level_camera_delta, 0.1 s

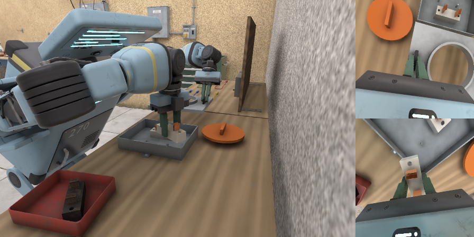R -23 269 604, 0 100 0, 77 0 64, 35. L 120 256 920, -17 87 -47, -94 1 35, 7. Base. Camera 371, 0 36 93, 100 0 0

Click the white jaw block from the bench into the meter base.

R474500545500472500465 L500499500500500501493 B500500500
